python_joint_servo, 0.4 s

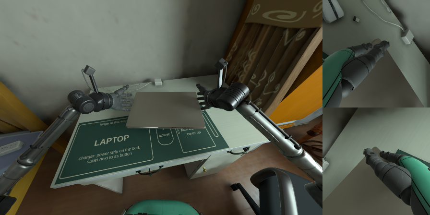R joints 42 43 -34 123 31 -77 128, 567 -110 886, 43 73 -53, 58 -67 -45, 33, tips 68 87 86, 32 132 109, 6 140 115, -21 134 108, -46 113 93. L joints 26 45 -17 123 46 -60 124, 562 130 894, 41 -88 -25, -59 -47 65, 34, tips 69 -88 87, 32 -133 108, 5 -141 114, -21 -134 108, -47 -113 93. Torso joints 178. Base. Head 2 34. Camera 181 2 1222, 69 3 -72, 3 -100 -1
right.servo_j([0.726, 0.744, -0.591, 2.153, 0.533, -1.347, 2.233])
right.gripper.move(0.033)
right.move_thumb(0.068, 0.087, 0.086)
right.move_index(0.032, 0.132, 0.109)
right.move_middle(0.006, 0.140, 0.115)
right.move_ring(-0.021, 0.134, 0.108)
right.move_little(-0.046, 0.113, 0.093)
left.servo_j([0.450, 0.779, -0.300, 2.145, 0.804, -1.045, 2.165])
left.gripper.move(0.034)
left.move_thumb(0.069, -0.088, 0.087)
left.move_index(0.032, -0.133, 0.108)
left.move_middle(0.005, -0.141, 0.114)
left.move_ring(-0.021, -0.134, 0.108)
left.move_little(-0.047, -0.113, 0.093)
torso.move(0.178)
base.move(0.000, 0.000, 0.000)
head.move(0.035, 0.598)

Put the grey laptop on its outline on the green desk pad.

right.servo_j([0.709, 0.715, -0.588, 2.158, 0.553, -1.295, 2.259])
right.gripper.move(0.034)
right.move_index(0.032, 0.134, 0.105)
right.move_middle(0.004, 0.141, 0.114)
right.move_ring(-0.015, 0.102, 0.124)
right.move_little(-0.038, 0.088, 0.107)
left.servo_j([0.433, 0.733, -0.304, 2.145, 0.839, -0.980, 2.179])
left.move_index(0.033, -0.134, 0.106)
left.move_middle(0.006, -0.141, 0.114)
left.move_ring(-0.018, -0.104, 0.124)
left.move_little(-0.042, -0.088, 0.106)
base.move(-0.068, 0.065, 0.120)
